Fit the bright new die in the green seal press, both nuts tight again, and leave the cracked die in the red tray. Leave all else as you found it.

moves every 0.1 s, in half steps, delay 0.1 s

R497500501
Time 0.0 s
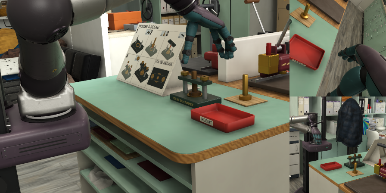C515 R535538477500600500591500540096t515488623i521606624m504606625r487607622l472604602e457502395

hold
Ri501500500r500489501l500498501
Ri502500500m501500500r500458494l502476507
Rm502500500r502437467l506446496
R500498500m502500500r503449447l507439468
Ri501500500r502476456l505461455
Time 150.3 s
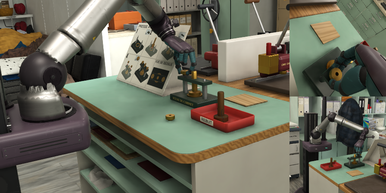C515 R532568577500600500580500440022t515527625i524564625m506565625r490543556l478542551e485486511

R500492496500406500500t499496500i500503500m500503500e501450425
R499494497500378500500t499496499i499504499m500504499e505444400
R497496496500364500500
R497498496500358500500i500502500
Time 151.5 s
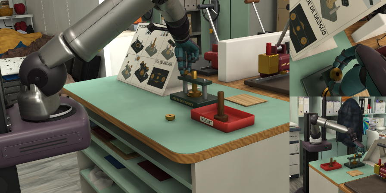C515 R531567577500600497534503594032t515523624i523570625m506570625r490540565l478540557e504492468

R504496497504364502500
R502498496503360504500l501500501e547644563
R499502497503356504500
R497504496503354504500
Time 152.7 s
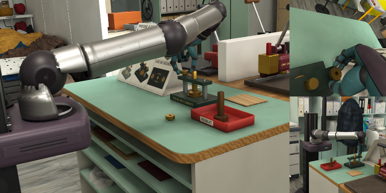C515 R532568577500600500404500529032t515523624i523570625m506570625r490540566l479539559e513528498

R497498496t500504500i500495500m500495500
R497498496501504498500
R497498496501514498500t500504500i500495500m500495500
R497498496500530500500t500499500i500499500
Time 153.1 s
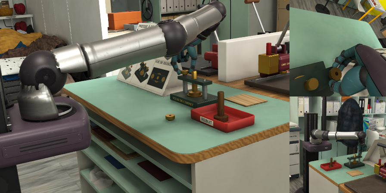C515 R532568577500600500405500530026t515526624i524566625m506566626r490540566l479539559e513527499

R499498497500564500500t501509498i500496499m500496498r500500499l500500499e524500418
R499498497500598500500t502520494i499491497m500491496r500500497l500500497
R500498496500624500500t503528491i498488496m500488495
R497498496503638499500t504525491i498488496r500500497l501500497e512458352
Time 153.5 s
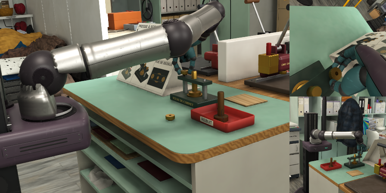C515 R532568577501600499420501560022t514528624i524565625m506565625r490540564l479539557e516527489

R497498496503642499500t504525491i498487496m500488495r500500497l501501498
R497496496504642500500l501501498
R496496498504638500500r500500497l500500498
R496498498504632500500l500500498e434342476
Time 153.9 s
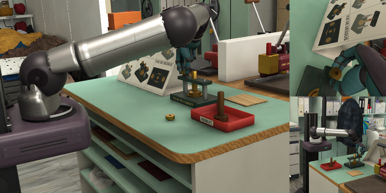C515 R532568577501600498481502598021t514529624i524565625m507565625r490540561l479540555e516518468

R496498498504628500500r500501497l500500498
R496500498503624499500e396334558
R496498498503624499500t505525491r500501498l500501498
R499498497503624499500e390380606
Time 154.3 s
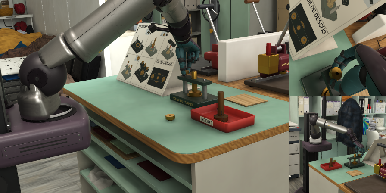C515 R532568577499600498546502589021t513529624i524564625m507565625r490541558l479540552e505493468

R499496497502628496500m499487495r499501498e404416613
R499496497502634496500
R499496497500640496500
R501496498500644496500t506524492i497487496r500502499l500501500e464514623
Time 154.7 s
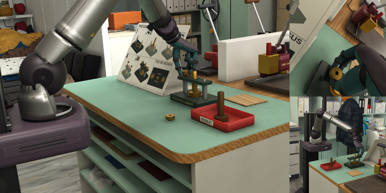C515 R532568577498600500591502540021t514529624i524565625m506565625r490542556l478541551e490477483

R501496498499644497500
R499496497499646497500
R498496499497632496500e497564610
R496496498496594498500t504527490m500490496
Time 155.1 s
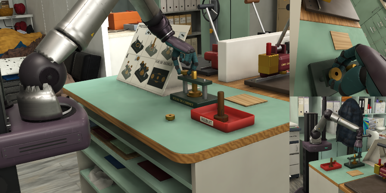C515 R532568577499600501594502467021t515527624i523564625m506563625r490543556l478542551e486480501

R496496498496554498500
hold
hold
hold
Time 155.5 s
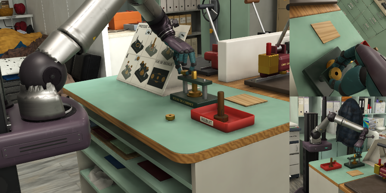C515 R532568577500600500579500439021t515528624i523565625m506564625r490543556l478542551e486486511

hold
R499494497500492500500t503517495i499491497m500493497
R499492497500478500500t501504499i500498499m500498499
R501492498502444501500t500498500i500501500m500501500
R501492498502406501500t500497500i499503500m500503500e499452426
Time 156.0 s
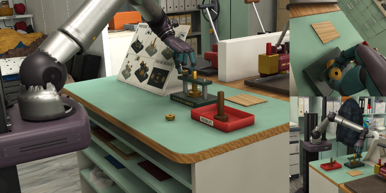C515 R532568577500600500581500441023t516528624i524565625m506565625r490543556l478542551e486486510

R501492498502378501500t500496500i499504500m500504500e503446399
R497496496500362500500i500503500e509452386
R495498496501356498500t499499500
R495498497501356498500r500499501l500500501e532486380
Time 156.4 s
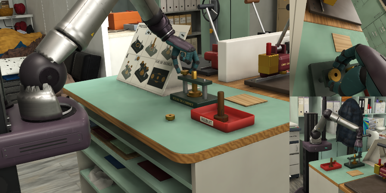C515 R532567577499600500600501491031t516523624i523569625m506569625r490543556l478542551e486479498

R495498497503360499500r500498502l500499502
R495500497502366501500r500499504l500499502e582554378
R499498497503372499500t500501500m500501500r500497504l501498505
R502496496504376500500r500499506e616630387
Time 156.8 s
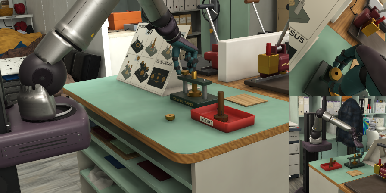C515 R531568577499600498579502561032t515523624i524569625m506569625r490542558l478541553e492478480

R504492497504378500500l500500503
R504492497504376500500r500501503l500500502
R504494497504374502500r500500502l501499502e586678475
R502496496504368502500r500500502l501499502
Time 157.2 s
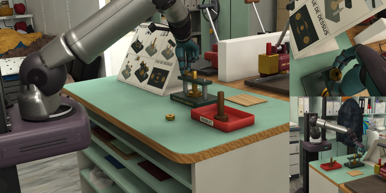C515 R532567577500600498526502596031t515524624i524569625m506570625r490541564l478540557e508498466

R500500496503362504500
R499502497503356504500r500500501l500500501e527616600
R496504498501354503500
R496506498501352503500
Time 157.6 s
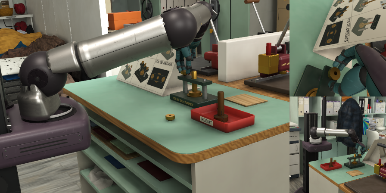C515 R532567577501600499458502591031t515524624i524569625m506570625r490540565l479539559e517521471

R495504497501360503500
R492502498501396503500
R492498498499438502500
hold
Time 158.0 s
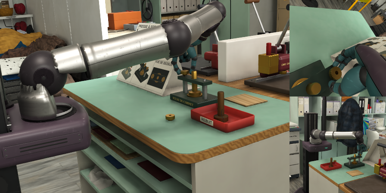C515 R532568577501600501408500540031t515524624i524570625m506570625r490540566l479539559e515527493

R497496496
hold
hold
R499500497500502500500t500505500i500495500m500495500
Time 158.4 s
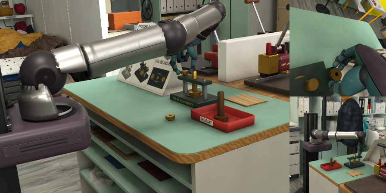C515 R532568577500600500404500529031t515524624i524570625m506570625r490540566l479539559e513527498

R501498498500506500500
R501498498500516500500i500495500m500495500e507508486
R499498497500530500500t500499500i500499500m500495500
R499500497500564500500t501509498i499495499m500496498r500500499l500500499
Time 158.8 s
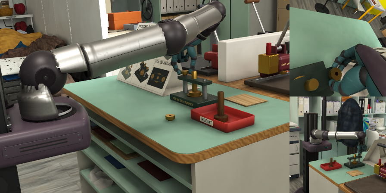C515 R532568577500600500405500531025t515526625i524566626m506566626r490540566l479539559e513527498

R499500497500598500500t502520494i499491497m500492496r500500497l500500497
R500498496500624500500t503529490i498487495m499488494l501500497e524478351
R498498495502638501500t503527491r500500497
R497498496503642499500i498486496r500500497l501501498
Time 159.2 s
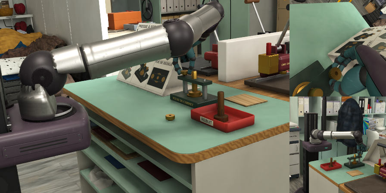C515 R532568577501600498425502567022t515528624i524565625m506565625r490540563l479539557e517526483

R497496496504644500500l501501498e474396394
R497498496504640500500r500500497l500500498
R496498498504634500500r500500497l500500498
R496498498504626500500e415330518
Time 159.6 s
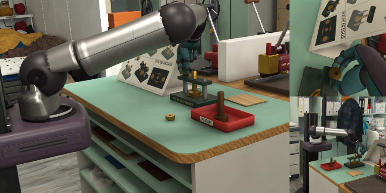C515 R532568577500600498491502600021t514528624i525565625m505564625r490540560l479540555e515513466

R496500498503622499500t505526491m500489496r500501498l500501498
R496500498503620499500e391354585
R496498498501622498500e392382603
R499498497502628496500t507526491r499501499l500501499
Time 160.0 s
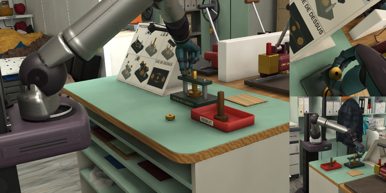C515 R532568577499600498554502584021t513528624i525565625m505564625r490541558l479541552e501487471

R499496497502634496500e425452617
R499496497502640496500
R500496500500644496500i497485495r500501499
R500498500499644497500e481536624
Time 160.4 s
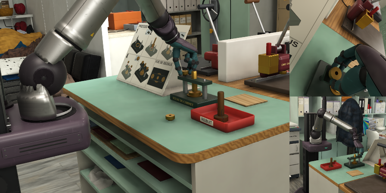C515 R532568577498600500595502532021t514528624i525565625m505564625r490542557l478542551e489477487

R500498500497646496500
R498498499497632496500
R498498499497594496500e500552578
R498498499498554499500
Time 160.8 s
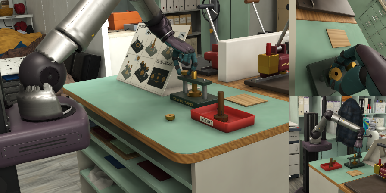C515 R532568577499600501591501459021t513527624i524564625m505563625r490542556l478542551e486483505

Rt508527490i497487495r500501499
hold
hold
hold
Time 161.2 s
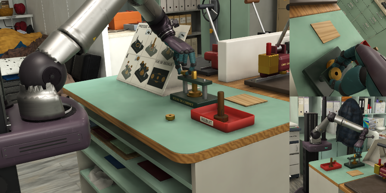C515 R532568577499600500579501439021t514528624i524565625m505563625r490543556l478542551e486487511

R501494498500492500500t504518495i499490498m500494498
R501492498500478500500t501504499i500497499m500498499
R501492498500444500500t500498500i500501500m500501500
R501492498500408500500t499497500i500503500m500503500e498452428
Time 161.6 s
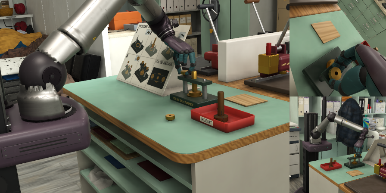C515 R532568577499600500581501441023t515527624i524566626m505564625r490543556l478542551e486486510

R501492498501378498500t500497500i500504500m500504500e502446401
R497496496501362498500i500502500e509452386
R495498496500356500500
R495498497500356500500
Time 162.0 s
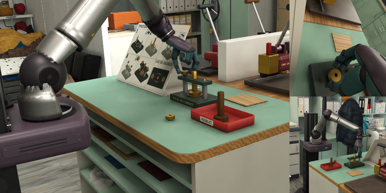C515 R533567577499600500600501491031t515523625i524569625m505568625r490543556l478542551e486479498

R495498497500360500500t499500500r500499501l500500501e553516379
R496498498503364499500i500501500m501501500r500498504e581554375
R499496497503370499500l501498505
R502494496504374500500t500501500m501501500r500499506l500499503e611628387
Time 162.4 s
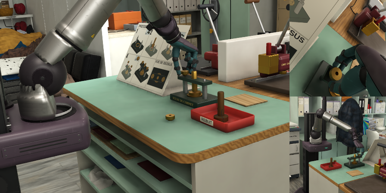C515 R531568577499600498580502560031t515523624i524569625m505569625r490542557l478542552e493479480

R504492497504376500500
R504492497504376500500r500499504l500500502e602676437
R504494497504374500500r500499503e584674474
R502496496504368502500r500500502
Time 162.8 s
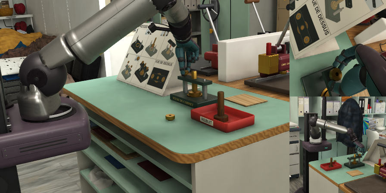C515 R532568577500600498526502597031t514524624i524570625m506570625r490541563l478540555e509499466

R502500496503362504500r500500502l500500502e545644562
R499502497503358504500
R496504498501354503500
R496504498501354503500l501500501
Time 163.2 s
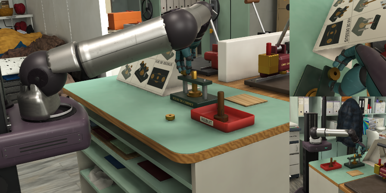C515 R533567577501600499458502591031t515524624i524570625m506570625r490540566l478540558e517521471

R494502499501360503500e468534674
R494500499500396504500
R493500496498438504500l500499501
hold
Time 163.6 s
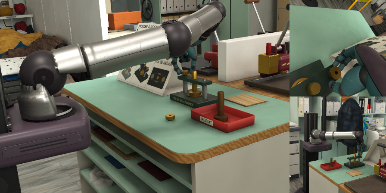C515 R532568577501600501409501540031t515524624i524570625m506570625r490540566l479540559e515528494

R497498496498490499500
hold
R498498499
hold
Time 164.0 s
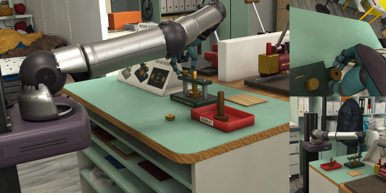C515 R532568577500600500404500529031t515524624i524570625m506570625r490540566l479539560e513528499

Rt500505500i500495500m500495500
R499498497500502500500
R499498497500506500500t500505500i500495500m500495500
R499498497500514500500t501500500m501500500
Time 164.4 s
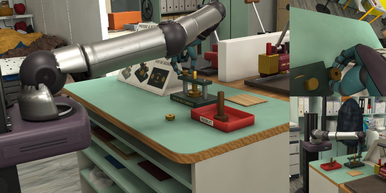C515 R532568577500600500404500529026t515526625i524567625m506566625r490540566l479539560e513528499

R499498497500530500500t501511497i499495498m500496498r500500499l500500499
R499500497500564500500t502521493i499491497m500491496r500500497l501500497
R500500496500598500500t503529490i498488496m499487495
R497498496503624499500t503527490i498487496r500500497l501501497e526474352
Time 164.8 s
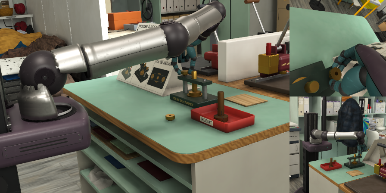C515 R532568577501600499409501542023t514528624i524565625m506565625r490540565l479539558e515528494

R497498496503636499500t504526491r500500497l501500498
R497498496503640499500r500500497l500500498e495434369
R497498496504640500500r500500497l500500498
R496498498504636500500
